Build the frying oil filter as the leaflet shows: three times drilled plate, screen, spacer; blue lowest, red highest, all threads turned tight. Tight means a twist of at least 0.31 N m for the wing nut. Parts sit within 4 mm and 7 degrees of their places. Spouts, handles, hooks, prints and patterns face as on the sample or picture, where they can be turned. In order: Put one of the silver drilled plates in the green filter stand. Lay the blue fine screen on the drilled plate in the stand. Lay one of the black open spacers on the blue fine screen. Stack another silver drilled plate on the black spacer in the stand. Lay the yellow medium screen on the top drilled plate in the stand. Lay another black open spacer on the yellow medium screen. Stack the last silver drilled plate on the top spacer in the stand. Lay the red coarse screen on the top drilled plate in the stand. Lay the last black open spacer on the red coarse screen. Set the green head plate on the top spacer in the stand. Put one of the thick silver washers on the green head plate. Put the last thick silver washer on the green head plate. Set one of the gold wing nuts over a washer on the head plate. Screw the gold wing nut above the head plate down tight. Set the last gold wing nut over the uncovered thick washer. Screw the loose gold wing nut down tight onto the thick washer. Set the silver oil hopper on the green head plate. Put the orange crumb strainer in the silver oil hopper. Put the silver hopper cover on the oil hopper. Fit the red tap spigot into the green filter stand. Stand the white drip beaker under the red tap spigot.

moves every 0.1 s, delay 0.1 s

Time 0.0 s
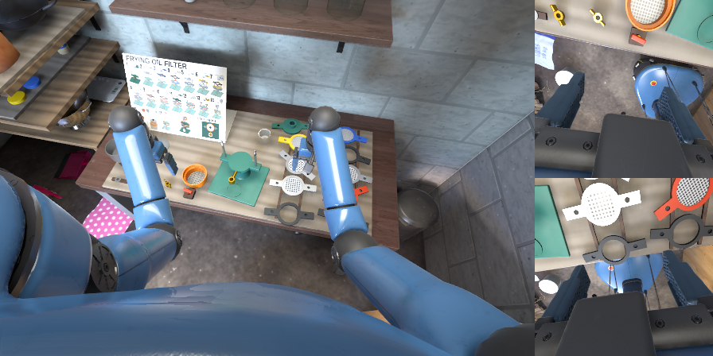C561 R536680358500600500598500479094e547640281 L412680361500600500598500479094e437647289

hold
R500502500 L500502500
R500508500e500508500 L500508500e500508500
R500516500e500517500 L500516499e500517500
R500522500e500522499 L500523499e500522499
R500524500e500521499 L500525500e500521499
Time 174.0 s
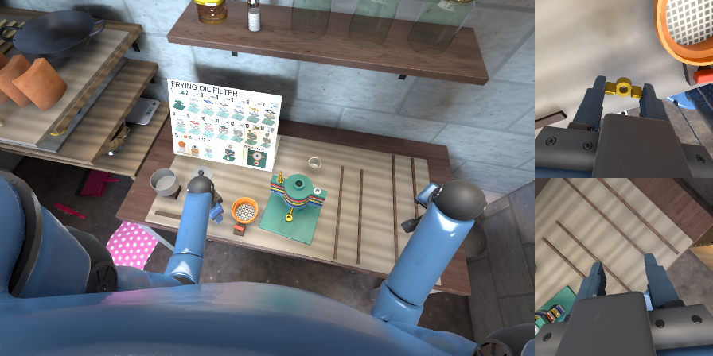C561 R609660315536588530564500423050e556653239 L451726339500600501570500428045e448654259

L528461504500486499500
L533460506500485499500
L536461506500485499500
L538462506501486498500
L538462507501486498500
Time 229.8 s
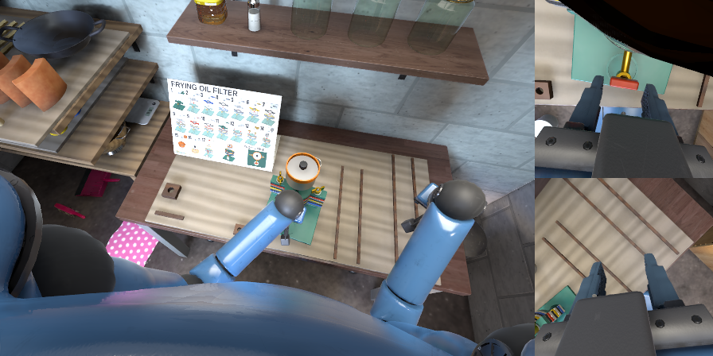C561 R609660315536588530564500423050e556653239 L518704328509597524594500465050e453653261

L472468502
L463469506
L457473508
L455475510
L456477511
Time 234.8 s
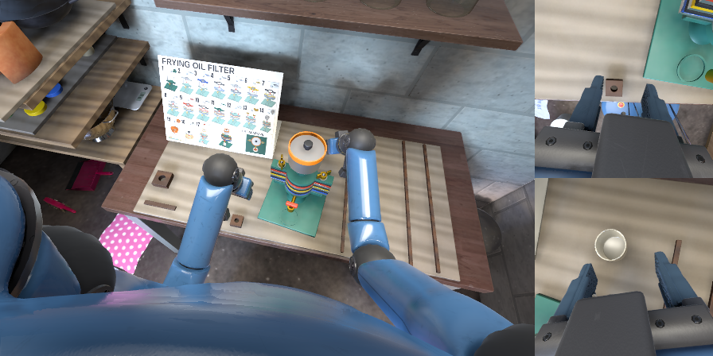C561 R556689389490583555598500518074e556643277 L479677336509597524593500464050e447654255

R489520513502489501500
R496516505502493501500
R499508501501496500500
R500502500
hold
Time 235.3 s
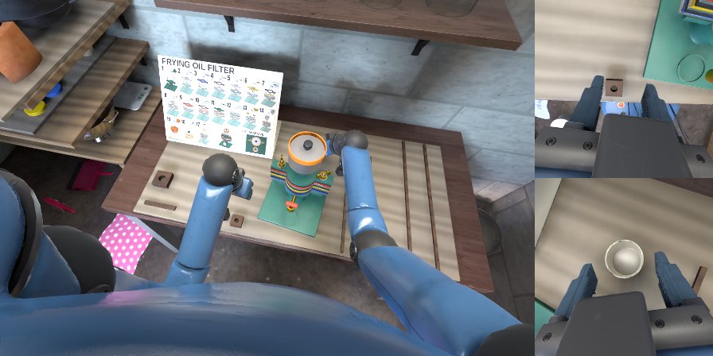C561 R553696393483582555595500530074e557640281 L479677336509597524593500464050e447654255

hold
R498508507
R495516513
R496519511
R498520505
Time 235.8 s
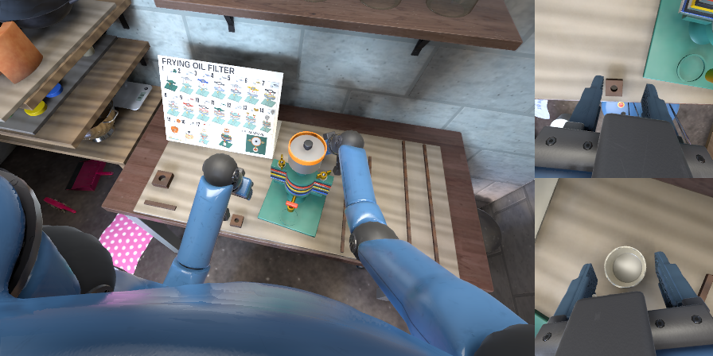C561 R551702397483582555595500530074e557637286 L479677336509597524593500464050e447654255

R499517501
R500511500500500500496
R500506499
R500502500
hold
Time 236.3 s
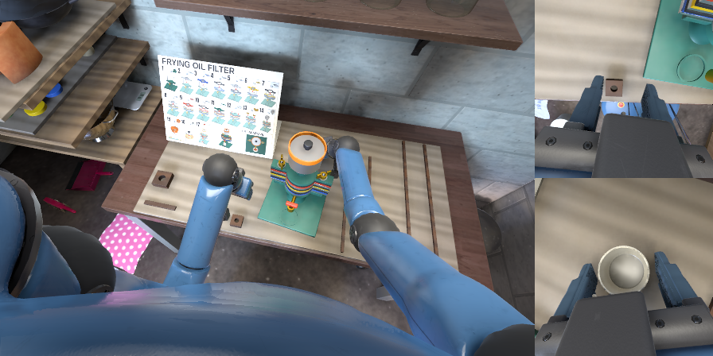C561 R551708397483582554595500530070e557635289 L479677336509597524593500464050e447654255

R500500500500500500496
hold
R500499500500500501496
R500499500
R500500500500500500496
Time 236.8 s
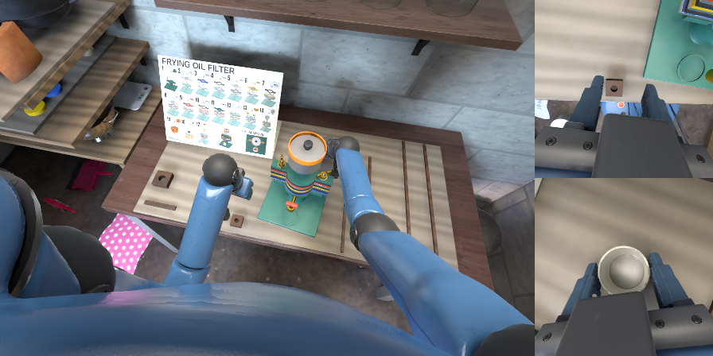C561 R551708397482582554595501530062e557635289 L479677336509597524593500464050e447654255

hold
R500498500500500500496
R500492500
R501486498500500500496
R504481490500501500500
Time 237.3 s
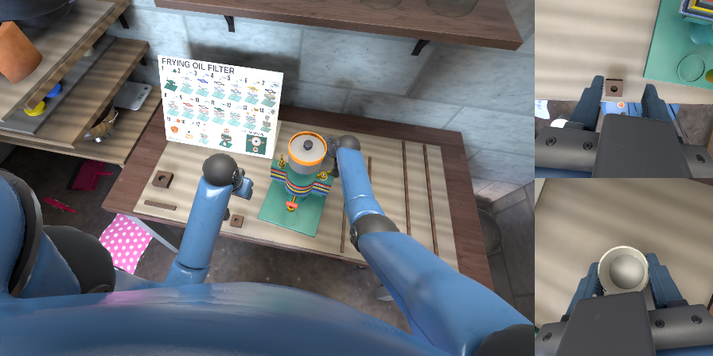C561 R551705397482582554595501530055e557636287 L479677336509597524593500464050e447654255

R509480481
R514485468500501500500
R519491458500502500500
R520497453
R519499451500501500500
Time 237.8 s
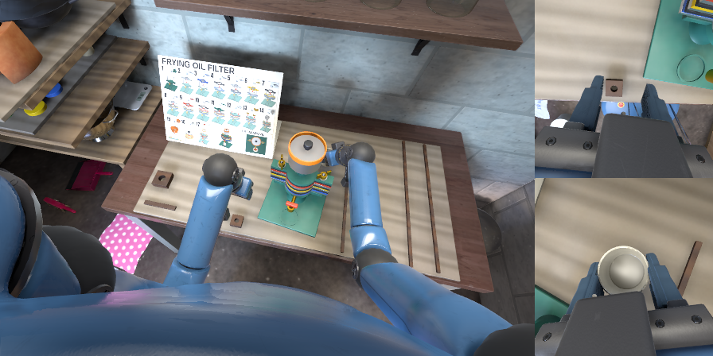C561 R559698378484582555596500528054e558647267 L479677336509597524593500464050e447654255

R517501450500501500500
R515502450500502500500
R509503449
R501503449500501500500
R490503450500502500500
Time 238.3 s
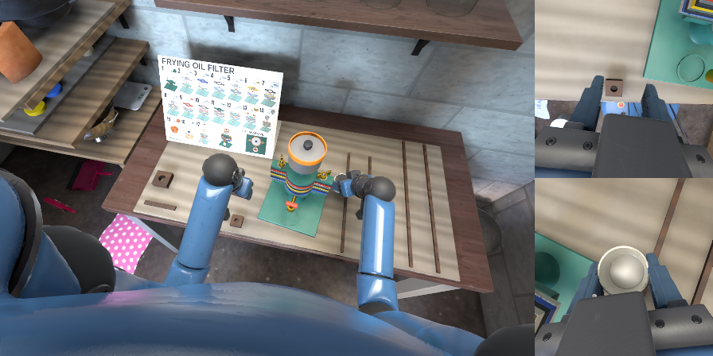C561 R564698350485582555597500525054e555653240 L479677336509597524593500464050e447654255

R480503453500502500500
R470502458500502500500
R464501463500502500500
R461501467
R459501469500501501500
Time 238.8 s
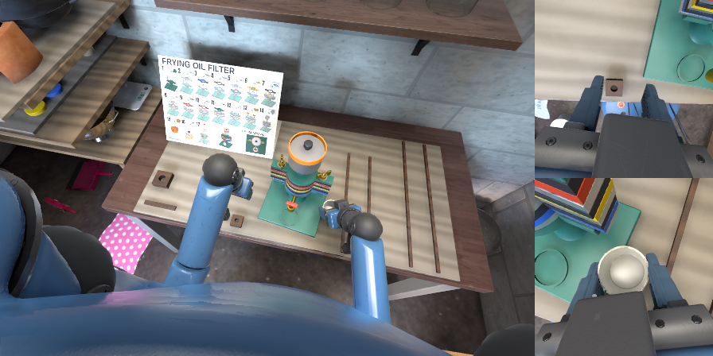C561 R548699328488582556598500521054e553652215 L480677336509597524593500464050e448654255

R457502471500502501500
R457503474500502500500
R458504480500502500500
R462505488500502501500
R473505499499502501500
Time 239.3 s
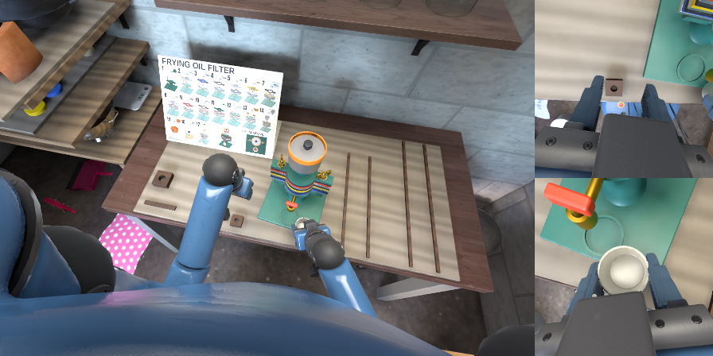C561 R525701316490582557599500517054e565650210 L479677336509597524593500464050e447654255

R485504508
R494502507
R499500503
hold
hold
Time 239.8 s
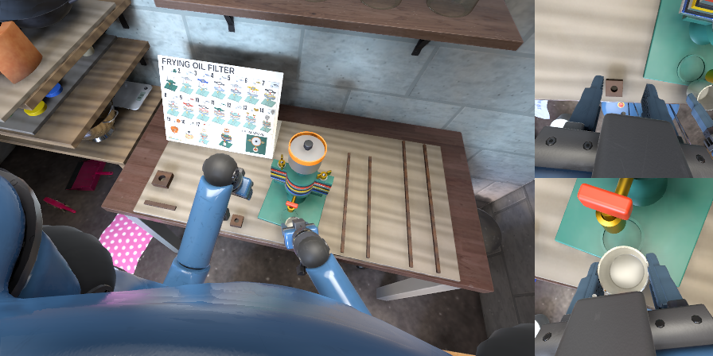C561 R521702318490582556599500516054e564651214 L479677336509597524593500464050e447654255

R498500509501500500500
R496500519502500500500
R496500524
R496501522501500500500
R496501518
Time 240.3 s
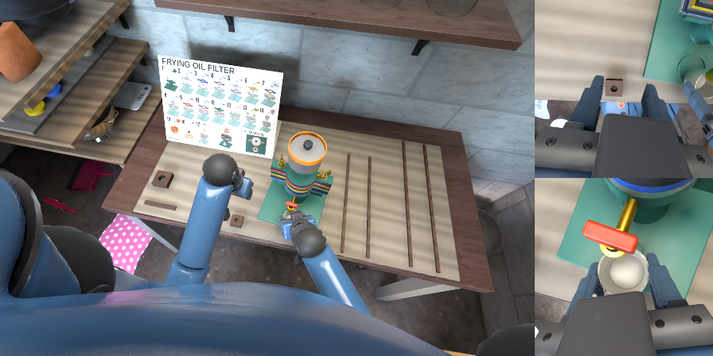C561 R519703327490581558599500516054e560653221 L480677336509597524593500464050e448654255

R497501512501500500500
R499504505
R500505501
R500503500
R500501500
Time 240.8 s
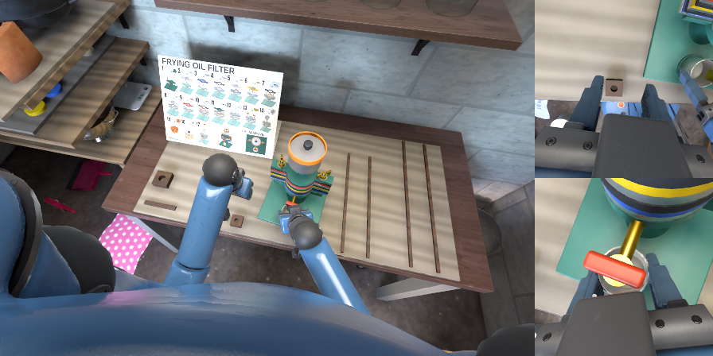C561 R518705331490580559599500516054e558653224 L479677336509597524593500464050e447654255

hold
hold
R500500500500500500513
R500501500
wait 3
R500499499
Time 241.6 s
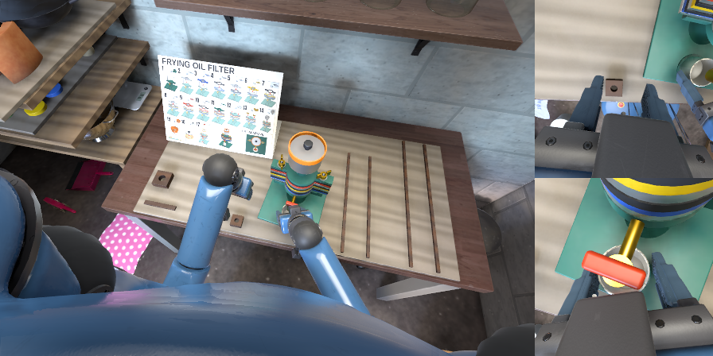C561 R519705331490580559599500516067e558653224 L479677336509597524593500464050e447654255

R501493494
R502486490
R502482487
R502481486
R503481486
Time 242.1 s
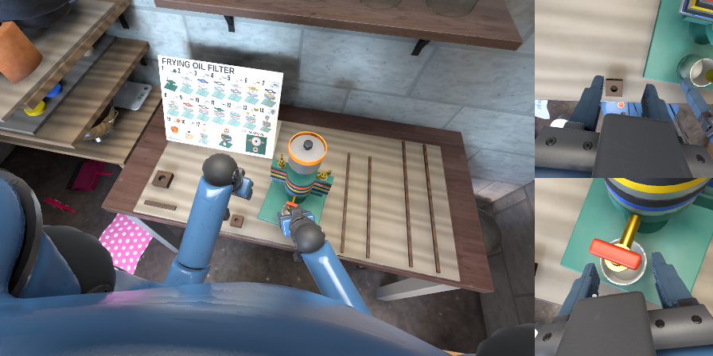C561 R519699326490580559599500516067e561652219 L479677336509597524593500464050e447654255

R503481487
R502483488
R501487491
R501493495
hold
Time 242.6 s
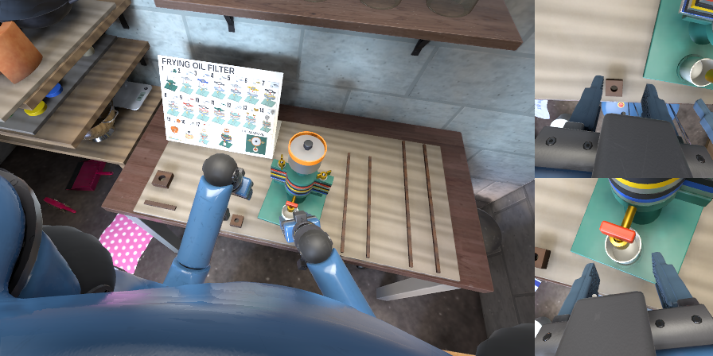C561 R520690320490580559599500516067e563651215 L479677336509597524593500464050e447654255

hold
hold
hold
hold
hold
